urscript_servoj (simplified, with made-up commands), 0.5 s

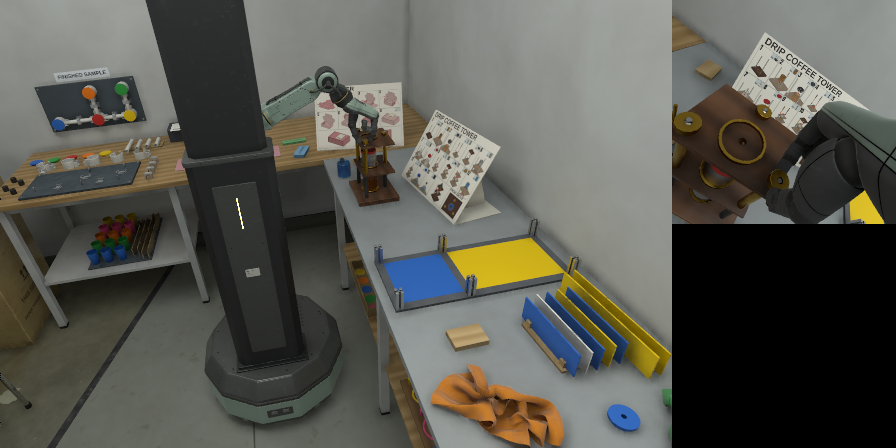R joints 93 -4 119 2 -78 -3, 86 -456 263, 0 0 -100, 1 -100 0, 11, tips 19 35 148, 21 76 150, 9 54 76, -13 52 67. Torso joints 837. Base. Camera -1389 -131 885, 83 -11 -54, -18 -98 -7
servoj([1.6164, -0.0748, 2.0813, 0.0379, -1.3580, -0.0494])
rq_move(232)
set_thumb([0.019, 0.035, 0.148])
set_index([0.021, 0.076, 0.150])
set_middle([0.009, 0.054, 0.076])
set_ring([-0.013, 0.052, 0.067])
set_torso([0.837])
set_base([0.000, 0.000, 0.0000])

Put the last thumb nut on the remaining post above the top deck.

servoj([1.6167, -0.0732, 2.0794, 0.0382, -1.3589, -0.0499])
rq_move(241)
set_thumb([0.001, 0.039, 0.148])
set_index([0.038, 0.072, 0.150])
set_middle([0.009, 0.054, 0.080])
set_ring([-0.013, 0.051, 0.072])
set_base([0.000, 0.000, 0.0001])
